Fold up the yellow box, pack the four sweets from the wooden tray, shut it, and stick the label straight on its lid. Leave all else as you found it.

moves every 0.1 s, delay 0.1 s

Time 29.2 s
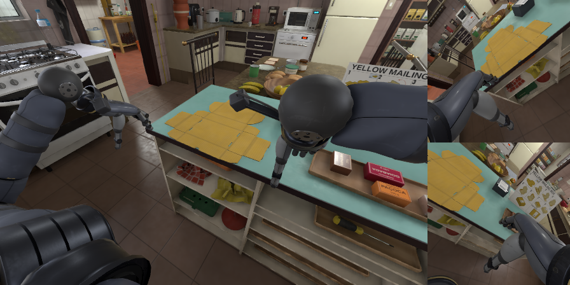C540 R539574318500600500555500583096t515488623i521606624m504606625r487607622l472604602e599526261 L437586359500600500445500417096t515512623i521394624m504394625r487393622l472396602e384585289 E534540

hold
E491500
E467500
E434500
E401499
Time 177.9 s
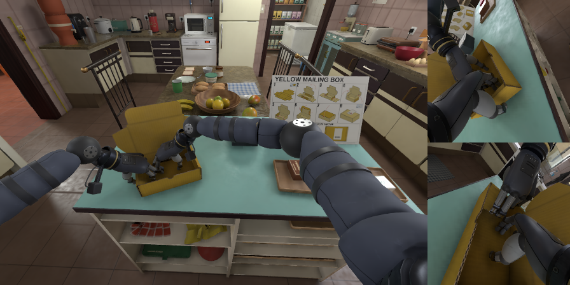C540 R457630365496599511401498485052t511511625i524579626m506577625r490540566l479539560e552567334 L434626349486597521407494465043t516474624i524414625m507417625r490460566l479461560e382579263 E481540

Rt501493499 L497500502502500494500t500497500m500501500
Rt502496500i500502500 L498500502502500494500t500497500m500501500
Rt503500501i500501500 L498500502502500493500t500497500
Rt504503501 L497500502501500495500t500497500
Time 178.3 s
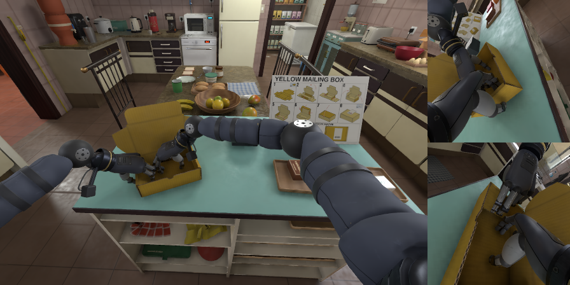C540 R457630365495599510401497485058t510505624i525580625m506577625r490540566l479539560e552567334 L434625348494597525407504465040t515470624i524413625m507416626r490460566l479461560e380581259 E481540

Rt505505501i500499501 Lm500501499e498498498
Rt506507501i499498501 Lt500498500
Rt507509501i499497501 L499502503t500498500
Rt507511501 Lt500498500m499500500
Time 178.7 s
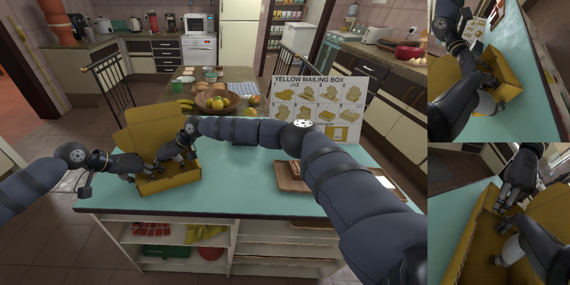C540 R457630365495599511401497485058t511506624i525581626m506577625r490540566l479539560e552567334 L433625348497597525407507465038t515468624i524413625m507416625r490460566l479461560e380581259 E481540

Rt508512500i499495500 L499503503499500501500t500497500
Rt509514500i499494500 L501504504498500504500t500495498i500505500m500504500
Rt509516500i498493500 L502505504497500506500r500500498l500500499
Rt510517500i498492500 L502506504497500507500t501494497i500505500m500505499l500500498
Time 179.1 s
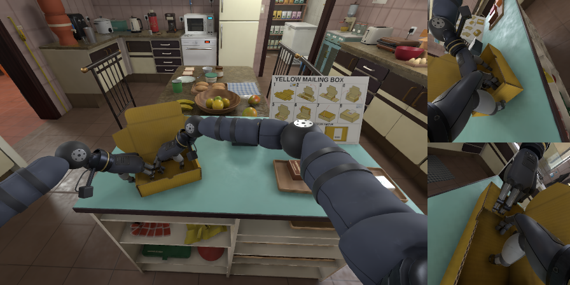C540 R458630365496599511401497484056t512508624i525581626m506577625r490540566l479539560e552567334 L434625349493597524407502464035t515466624i524415625m506417625r490460566l479461560e381579261 E481540

Rt509518499i498491500 L502506504497500506500t501493498r500500497
Rt509518499i498490499 L501505504497500505500t501492498i500503500r500499498l501499498
Rt508517498 L501505504498500504500t502491498i500503500m500503500r500499498
Rt507516498i499489499 Lt502491497i499504500l501499498
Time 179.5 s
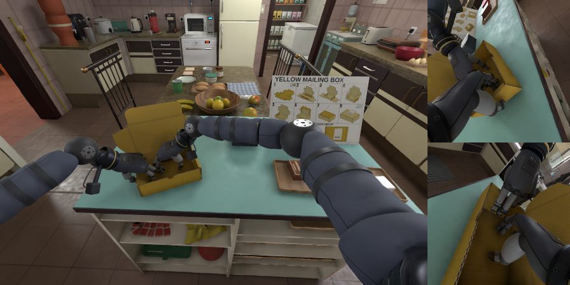C540 R458630365497599511401498484047t516515625i523578626m506577625r490540566l479539560e552567334 L434626349485597520407493464031t515465623i524417625m506420624r490459563l479460557e382577264 E481540

L500504503t502489497m500503500r500500499l500500499
L499504503500500499500t502488496i499504500m500503499l500500499
Rt502509500i500495500 L499503503501500497500t502487496i500504500m500504499r500500499
Rt501506500 L499502503501500495500t502487496i500506500m500505499
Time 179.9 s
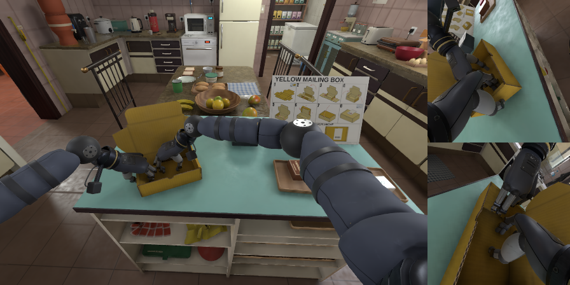C540 R458630365496599511401498485038t520523623i523575625m506577625r490540566l479539560e552567334 L434626349484597521407492464027t515463623i523419625m506422624r490459562l479460556e382578263 E481540

Rt500504500i500496500 L500501503501500494500t502486495m500505499l500500499
Rt499503500 L500500503502500494500t502486495i499507499m500506499
Rt498502501i501497500 L500499503502500493500t502484494m500506499r500499499
Rt497501501 L500499503502500493500t502483494i499506499m500506499
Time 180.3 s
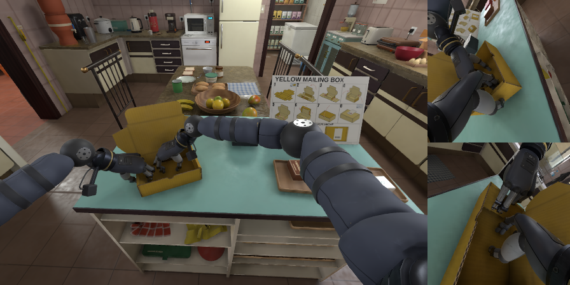C540 R458630365496599510401498485038t519523624i523575625m506577625r490540566l479539560e552567334 L433626348492597523407501464022t515461623i523423625m506425624r490459561l478460555e381580260 E481540

Rt496500501i501498500 L501499503502500495500t503482493i500506499m500506498
Rt495498501 L502499504t503481493i500507499m500507498r500500499l500500499
Rt495497501i501499500 L502499504t503480492m499508498
Rt494497501 Lt503479491i499508499m499509498
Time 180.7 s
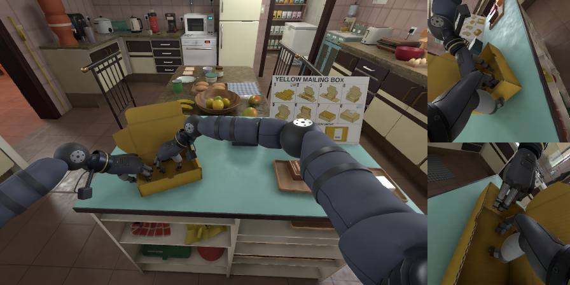C540 R458630365497599511401499485038t519522624i523574625m506577625r490540566l479539560e552567334 L433626348496597525407506464018t515459623i523425625m507426624r490458560l478460554e380581259 E481540

Rt494496501i502500500 Lt503477490i499509498m499510497
Rt493495501i502501500 Lt503476489i499510498m500510497r499500499l501499499
Rt493494500i501502500 Lt503475489m500510497
Rt492493500i501503500 Lt503475488m500510497
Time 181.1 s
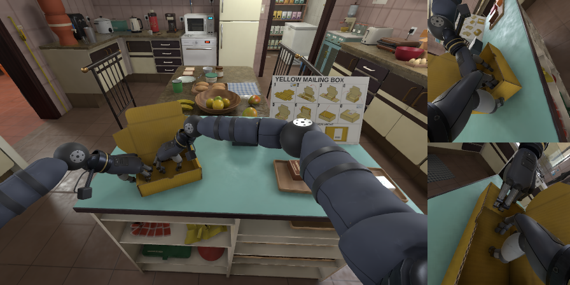C540 R458630365497599511401499485038t518522624i524573625m506577625r490540566l479539560e552567334 L433626348496597525407506464016t515458623i523426625m506427624r490459559l479459554e380581259 E481540

Rt493493500 Lt503474487i499511498m499511496r500499499
Rt493493501i501505501 L502499504500500498500t503473487i499512498m499513496
Rt494493501 L501499503502500495500t503473486i499513497
Rt495493501i501505501 L500498503503500491500t504472485i499514497m500514495r500500499l500500499
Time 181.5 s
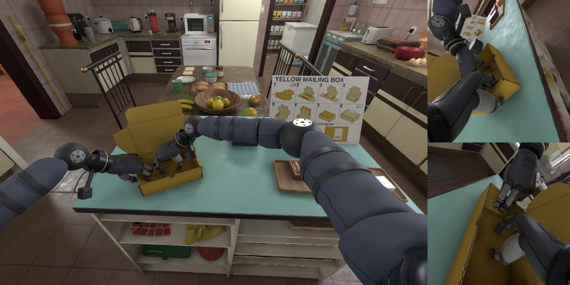C540 R457630365497599511401499485042t514519624i524574624m506577625r490540566l479539560e552567334 L433626348498597525407507464013t515456623i523427625m506428624r490458558l479459553e380582258 E481540

Ri500505501 L500498503504500489500
Rt497494501i500505502 L500497503504500489500t504472485i499513497m500514495
L499497503504500489500t504470483
Rt499495501i501505502 L499496503504500489500t504468482i499511497m499513495r500500498
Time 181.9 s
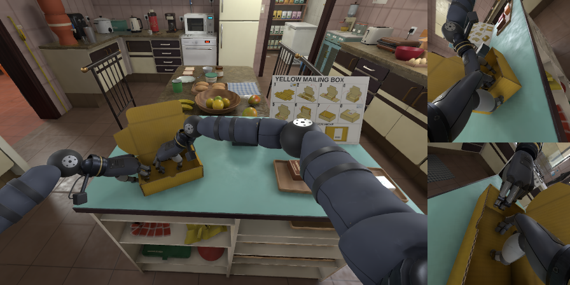C540 R457630365497599511401498485044t512517624i524575625m506577625r490540566l479539560e552567334 L433626348511595531409522465005t516453622i523433624m507433624r490458558l478459552e380587253 E481540

Ri501507501 L500495503504500489500t504468482i499511497m499514495e499507492
Rt500495500 L500495503504500489500t504467481i499512496m499515493
Rt501495500i501508500 L500494503504500489500t504466480i499514495m499517492l500499499
Ri501509500 L500494503504500489500t504465479i499515495m499518491r500499499
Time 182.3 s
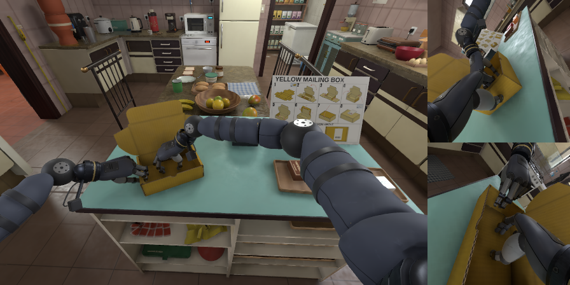C540 R457630365496599511401498485044t512517624i524574625m506577625r490540566l479539560e553567334 L433626348525590535413537467004t515452623i523433624m507433625r490458557l478459552e380591250 E481540

Rt502495501i501509501 L501493503503500492500
Rt502495501 L501493503502500497500
Rt503495501i500509501 L502493503500500502500
L503493503498501507500
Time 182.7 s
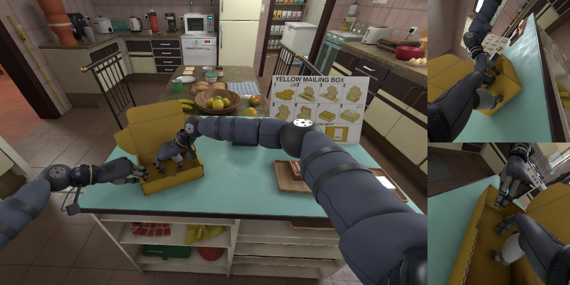C540 R458630365496599511401498485044t513517624i524575625m506577625r490540566l479539560e553567334 L433626348529588537416542467004t515452623i524433624m507433625r490457556l478458551e380592249 E481540

Ri500510501 L503494503497501509500t505464477
Rt504496501 L504494503496501510500
L504495503496500511500
Rt505496501i500511501 L504496503496500510500
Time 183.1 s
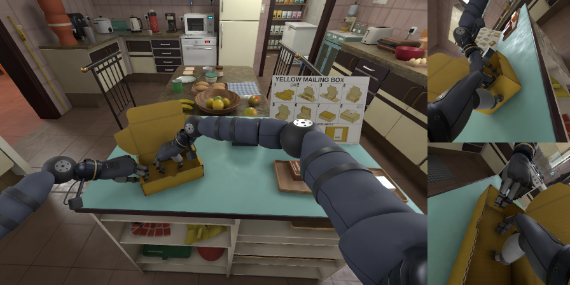C540 R458630365496599511401498484044t513517624i524575625m506577625r490540566l479539560e553567334 L433626348515594531410526465003t516452623i524433624m507433625r490457556l478458551e379586254 E481540

L503496503498500506500
Rt506495501
Ri500511502 L502497503500501500500
Rt507495502
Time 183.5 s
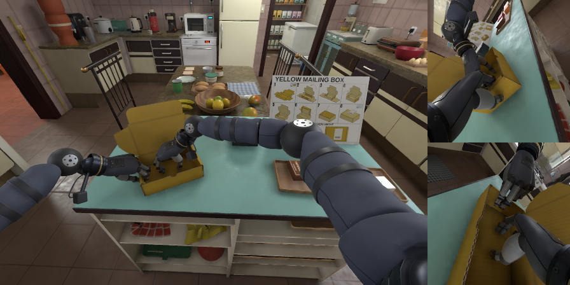C540 R458630365496599511401498484044t513517624i524576625m506577625r490540566l479539560e552567334 L433626348507596529408517464003t516452623i524433624m507434624r490457556l478458551e380584256 E481540

Ri500512502
Rt508495501 L502498502
Ri500512500 L500501502499500503500
L498504501497500508500
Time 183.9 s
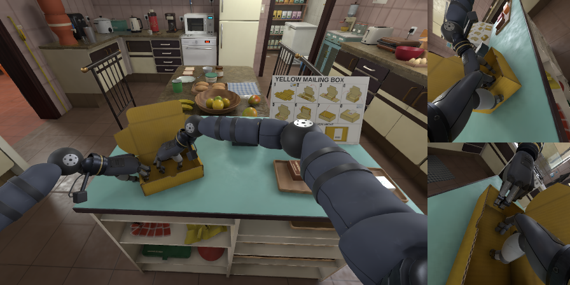C540 R458630365496599511401497484046t514517625i524579627m506577625r490540566l479539560e553567334 L433626348506596528408516465003t516452623i524433624m507434624r490457556l478458551e380583256 E481540

Ri500507499 L498508501497500508500t503466479i498514495m499516492e500491506
L497512501497500505500t501474486i499511497m499513494r500500499
Ri501502500 L497515501497500504500t502471483i499513496m499515494
Rt508493501i501500500 L497518501497500504500t503468480i498516495m498518492
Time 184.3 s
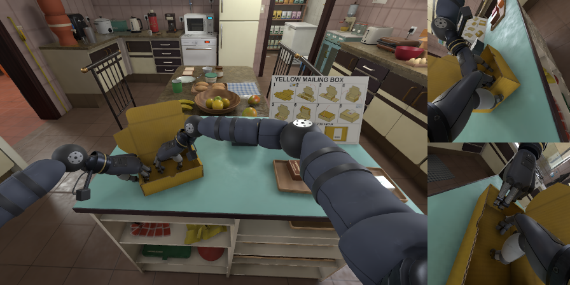C540 R457630366496599511401498484047t513518624i523583626m506577625r490540566l479539560e552567334 L432626349497596526407507464003t515451623i523432624m507433624r490457556l478458551e380580259 E481540

Ri501499500 L497522501497500505500t504466479i498517495
Ri501498500 L496525500496500505500t506464476m499518493
Rt509493501i501497500 L496525501
Ri501496500 L496525501t506464476r499500500
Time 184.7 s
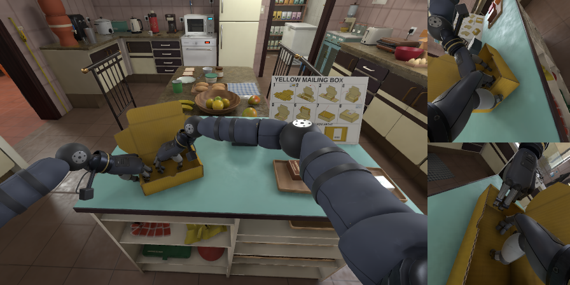C540 R457630366496599512401498485047t513517624i524583625m506577625r490540566l479539560e551568335 L432626349493596526407503464003t515450623i523432624m506433624r490457555l478458551e380580260 E481540

Ri501495500
Ri501494500
Rt510494501
Rt510495501i501493500
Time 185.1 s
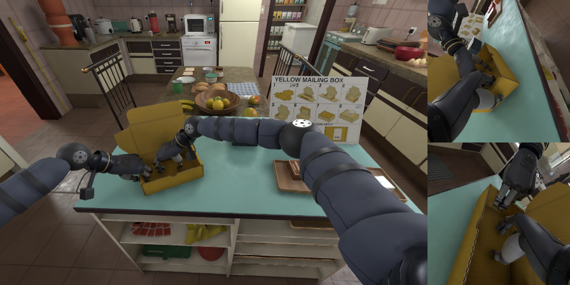C540 R457630366496599512401498485048t513516624i524581625m506577625r490540566l479539560e552567335 L432626349493596526407503464003t515450623i523432624m507433624r490457556l478458551e380580260 E481540

R505519500i500492500 L496520501496500501500
R505517500 L497514501497500500500
R505514500t511496501i500491500 L498509501498500499500
R505512500 L499504502498500498500
Ri500491500 L499503502
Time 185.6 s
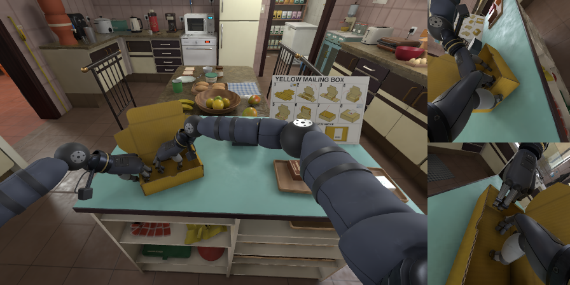C540 R457630365496599511401498484047t514516625i524578626m506577625r490540566l479539560e553567334 L433626348496597526407505464003t515450623i523432625m507432624r490457556l478458551e380580258 E481540

R505512500
Rt509498500i499495499 L499503501
Ri499496499
Rt506499500i499498499 Lt504471483i498515496m499515494
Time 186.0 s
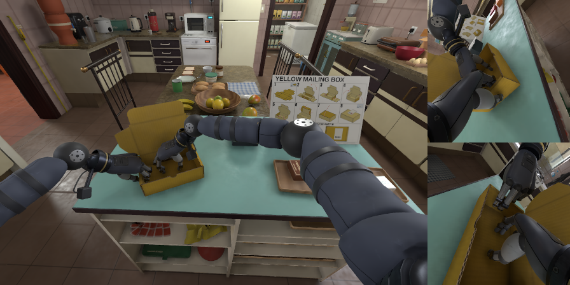C540 R458630365497599511401499484044t519515625i524572625m506577625r490540566l479539560e553567333 L433626348496597525407506465003t516450623i524432625m507432625r490457556l478458551e380580258 E481540

R503507500t504499501i500501500 L500502502501499498500t501488495i499506499m499506498
R503501500t503499501i500502500 L500500502502499495500t500501500i500499500m500499500
R502496500t501499500i500503500e503494501 L500498502502499494500t500502500i500498500m500498500
R502492500501500501500t499500500i500504500 L501495502502498494500t500503500i500497500m500497500
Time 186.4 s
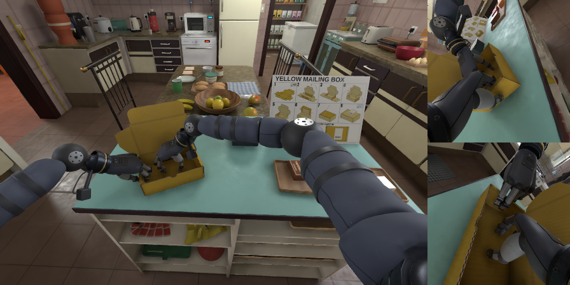C540 R459629364498599510401500484045t522515625i523573625m506577625r490540566l479539560e553565333 L433625348501596526407511464006t515452623i523431625m507430625r490457556l478458551e380581256 E481540

R506492501506500501500t495502499 L503487501503499493500t500503500i500496500m500497500
R511496503510500501500t494502499i500502500 L504477500503499493500t500522501i500489501m500489500r500501502l500500502
R513500505512500501500 L505464500502497495500t500533501i500481500m500482500r500502506l501502505e494487498
R512501505512500501500 L506455499502495496500t500537501i500475500m500476500r500501505l500501503e492481498
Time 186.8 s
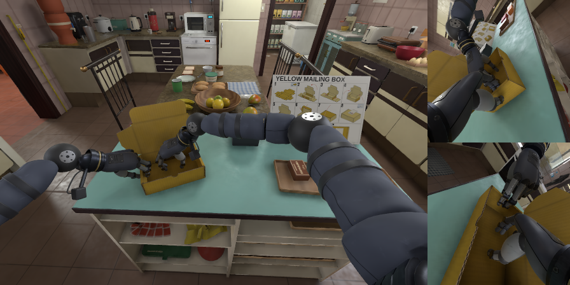C540 R462627366497598521401500484045t517517624i523576625m506577625r490540566l479539560e559561333 L435618348509595530410521462026t515464624i524422626m507423625r490458557l478458552e378580254 E481540

R512501504511501501500t499500500 L508455494504489493500t500534500i500478499m500475500r501503505l501502505
R511503503511501500500 L510461489507481489500t500524500r500502504l501501504
R507507502507500500500 L512467487509477486500t500516499i500494499
R502511500 L514472487509477485500i500496499r500500502e492508477
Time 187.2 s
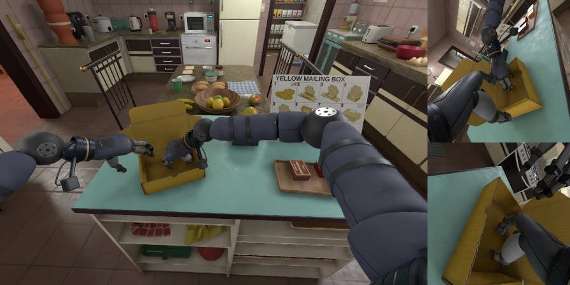C540 R467628368496593537401502485045t515517624i523576625m506577625r490540566l479539560e564559333 L439598346513590541423535446093t515504625i524397625m507395625r490461564l479461558e372574246 E481540

R501514500 L516474488508478485500i500498500m499502500l500500501e500523484
R501515501i501502501 L516475491508478485500i500501501m499503500r500499501e510538492
R502516501 L515475498509477486500i500503501r500499501e520545504
Ri502504502 L513475507511475486500i500503501
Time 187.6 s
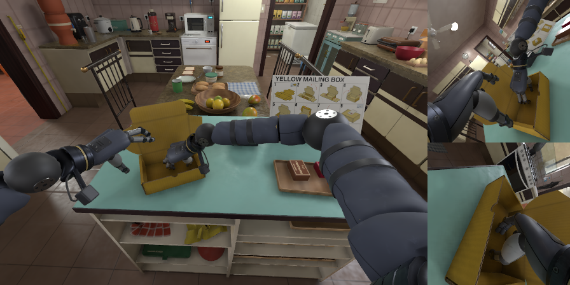C540 R466630369494592538401499485044t515517624i522573624m506577625r490540566l479539560e564561334 L446586342516580557455558432096t515508624i524396625m506397625r490460565l478461559e376589244 E481540

R503516502i502506502 L510477521513474487500r500500501
L507481535514475490500
Ri503508502 L503487546513478493500
Ri503509502 L500493552511482495500e546520532
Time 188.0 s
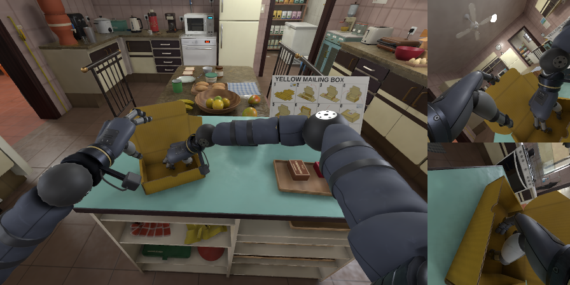C540 R466630369493592538401498485043t515516624i522573624m506577625r490540566l479539560e564561333 L449575352504564576492576436096t515508624i524398625m506397625r490460566l478461559e395606257 E481540

Ri504509502 L495502554507488497500e534507526
Ri504510502 L491509554503495499500e521498520
Ri504510502 L491511541e510495514
Ri504511502 L495507520
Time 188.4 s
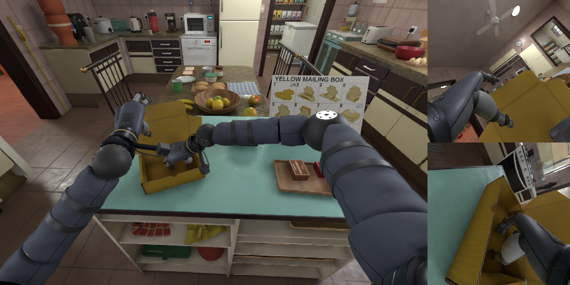C540 R466629369493592538401498485044t515516624i523573625m506577625r490540566l479539560e564561333 L446575373496557582504582443096t515508624i524398625m506397625r490460566l478461559e405607266 E481540

Ri504512502 L498504507
Ri504513501
hold
Ri504513501
Ri504514501
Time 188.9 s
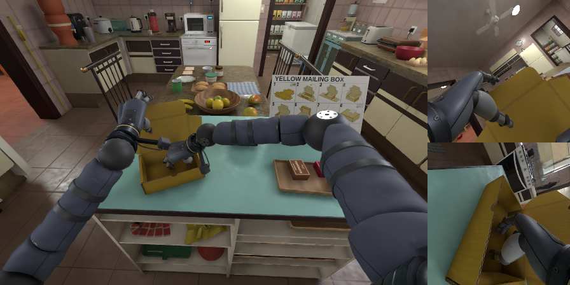C540 R466629369493592538401498485044t515516624i524574625m506577625r490540566l479539560e564561333 L446575376495557582504582443096t515508624i524398625m506397625r490460566l478461559e405607266 E481540

L498503505
Ri504515501 L497503505
hold
hold
Ri504515501
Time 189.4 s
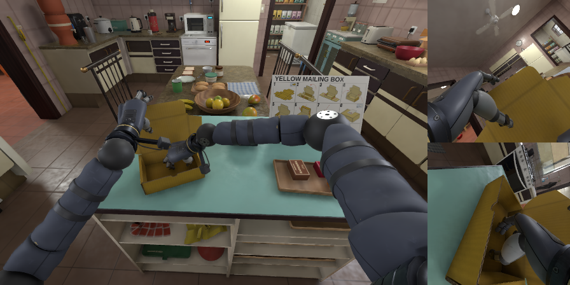C540 R466629369493592538401498485045t515516624i524575625m506577625r490540566l479539560e564561333 L445575376495557582503582443096t515508624i524398625m506397625r490460566l478461559e405607266 E481540

Ri504516501
Le494494501
Le486486502
Ri504517501 L498502503e483481502
Le485483502
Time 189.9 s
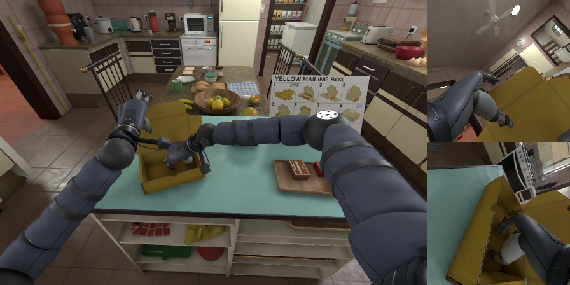C540 R466629369493592538401498485045t515516624i524575625m506577625r490540566l479539560e564561333 L446576376495557582503582443096t515508624i524398625m506397625r490460566l478461559e400602267 E481540

hold
hold
Ri504518501
hold
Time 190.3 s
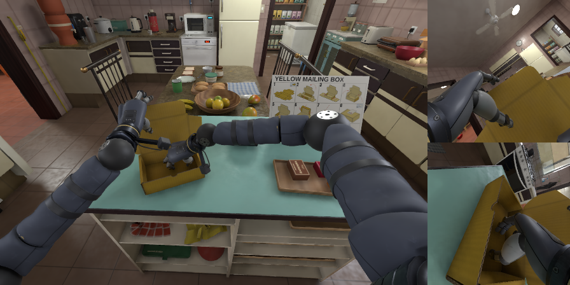C540 R466629369493592538401498485045t515516624i524576625m506577625r490540566l479539560e564561333 L445575376495557582503582443096t515508624i524398625m506397625r490460566l478461559e398599267 E481540

hold
hold
hold
Ri504503500
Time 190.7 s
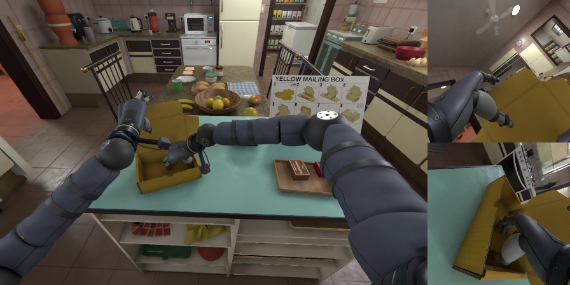C540 R466629369492592537401498485053t515516624i524592626m506577625r490540566l479539560e565561333 L446575376495557582503582443096t515508624i524398625m506397625r490460566l478461559e399599267 E481540

Ri504497501
Ri504492501
Ri504489501 L499502502
Ri503486501 L500507503500501500500
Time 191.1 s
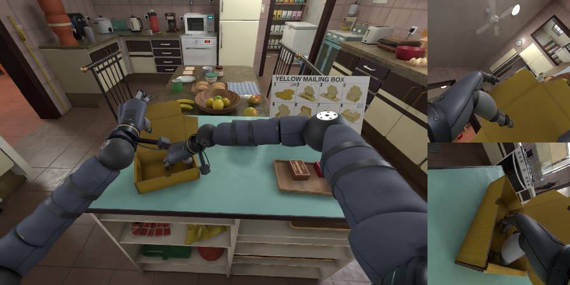C540 R466630369492592537401497485055t515516624i524595626m506577625r490540566l479539560e565562333 L446575376495557582504582443096t515508624i524398625m506397625r490460566l478461559e399599267 E481540

Ri503482501 L502514504500502500500
Ri502479500 L504515499500502500500
Ri502476499 L506511493500502500500
R506516501i501474498 L507508487e496504493
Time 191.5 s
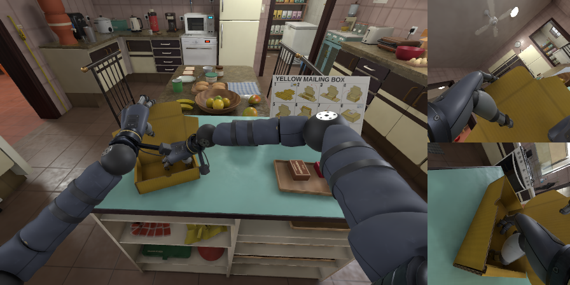C540 R465629369491592537401497485052t515516624i524590626m506577625r490540566l479539560e565562333 L448580375498556583502583444096t515508624i524395624m506397625r490460566l478461559e400603265 E481540

Ri501473497 L508508484
Ri500477497 L507509484i499505501
Ri500481498 L506511484i499507502
L504515486
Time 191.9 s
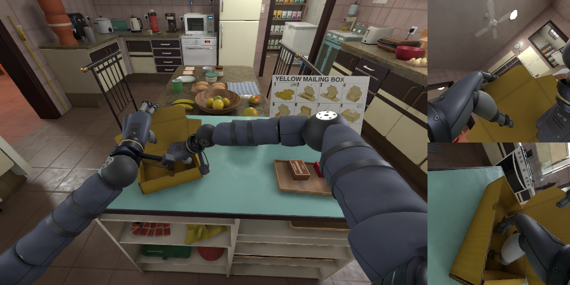C540 R465629369492592537401497485041t515517624i524568623m506577625r490540566l479539560e564561333 L452581367498556583501583444096t515508624i525393624m506397625r490460566l478461559e398605261 E481540

Ri500494500 L502520490i498509503
R504515502i501501501 L500527496501499500500i498511503
Ri502505502 L499533502504499500500i497515505
Ri502508503 L497537508508499500500i497519506e515525479
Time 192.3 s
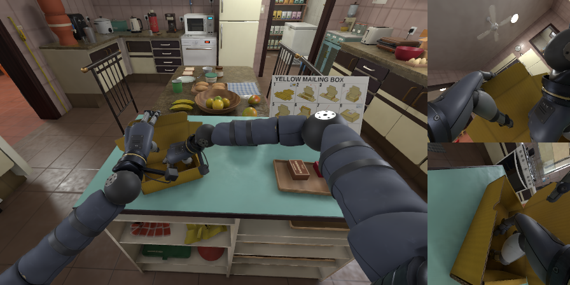C540 R466630369494592538401499485038t515517624i524562622m506577625r490540566l479539560e564561334 L453586363498550587501587450096t515508624i526384619m506397625r490460566l478461559e400612256 E481540

Ri502510503 L495539514512499500500i496525509e523529477
Ri502513504 L493535518515499500500i496525507e528528482
Ri502516504 L493528519515499500500i497517504m501502500e524518492
Ri502519504 L495520515509499500500m501503500e515508499
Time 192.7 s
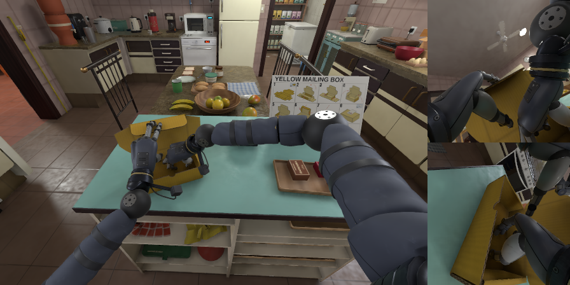C540 R466630369494592538401499485039t515517624i523564623m506577625r490540566l479539560e564561334 L452597368498529596501596471095t515508624i524401626m506396625r490460566l478461559e411623248 E481540

Ri502521504 L497502505498499499500i497512502e505503499
Ri502523503 L499486495489500499500i498509501
Ri502525503 L500478491485500499500i498505500
R501513502i503526502 L499476488484499500500i499501500m500499500
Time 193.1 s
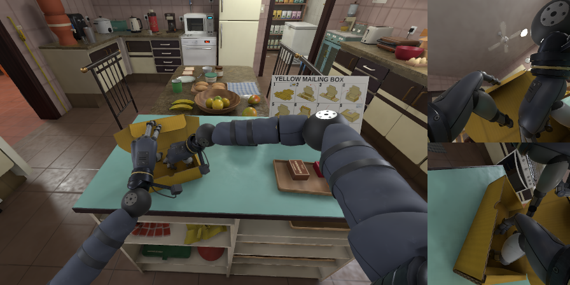C540 R466630369494592538401499485041t515517624i522569624m506577625r490540566l479539560e564561334 L452592366497538592502592462090t515509624i522409628m507398625r490460566l478461559e408621250 E481540

R501502502i503525502 L496475480482498499500i500498499
R500489502498500497500i504523501 L492473473480497498500i501496499
R500470502492501498500 L490472468478497499500i502492498e475467517
R503454502486503500500i499492500 L488475466477497500500i502491498e479466518
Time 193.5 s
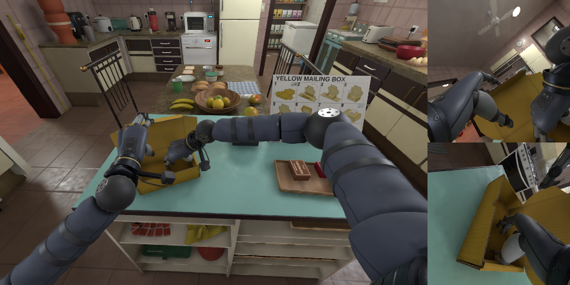C540 R467623368496595532401501486054t515517624i526594626m506577625r490540566l479539560e565558332 L450581353495563577505578437092t515509624i522405626m507397625r490460566l478461559e397608255 E481540

R511451501482505502500i498484500 L482486468475497500500e481469513
R522457502483507502500i498485499 L476500474474499501500
R536473502490512502500i499492499e532485492 L470514482474501502500i500499500
R546486501496516502500e546487486 L467524487474502502500
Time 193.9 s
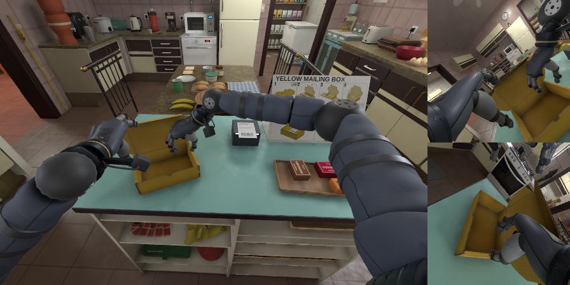C540 R477606368496599511400496498046t515517624i524578625m506577625r490540566l479539560e573552331 L439581340492587549506549413096t515509624i524398625m507397625r490460566l478461559e388596257 E481540

R550491499498517502500i500499500e548489482 L467528489475502502500
R551493499499517501500i500499500 L472525491479501502500
R551494499499517501500 L484514495488501501500
R545495499499515501500
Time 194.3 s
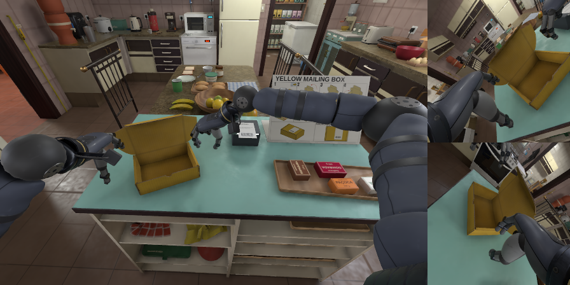C540 R499602368496599510403493525045t515517624i524577625m506577625r490540566l479539560e595548322 L427591335491597521503522402096t515508624i524398625m507397625r490460566l478461559e383592253 E481540

R525497500
R506500500500502500500
R498501500 L499501501
hold
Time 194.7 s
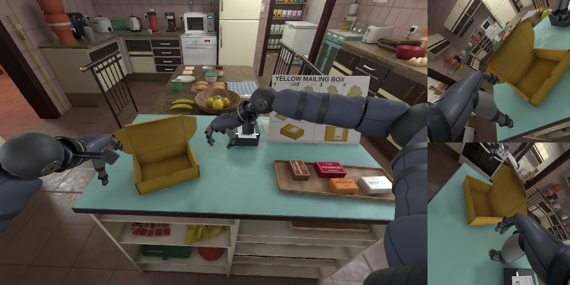C540 R506601368496599511406493532045t515517624i524577625m506577625r490540566l479539560e600548318 L427591335491597521502521402096t515508624i524398625m507397625r490460566l478461559e383592253 E481540

R500500500
hold
R501499500 L501499499
R500499499 L501499498
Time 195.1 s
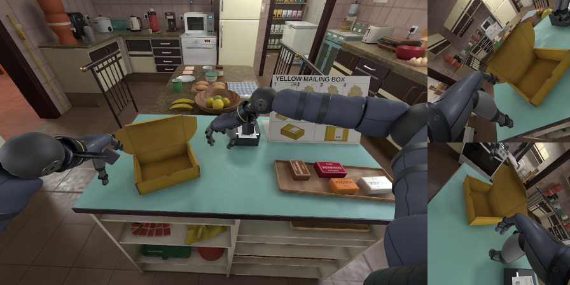C540 R506601368496599510405493532045t515517624i524577625m506577625r490540566l479539560e600548318 L427591335491597521502521402096t515508624i524398625m507397625r490460566l478461559e383592253 E481540

R501498499 L502498497
hold
hold
hold
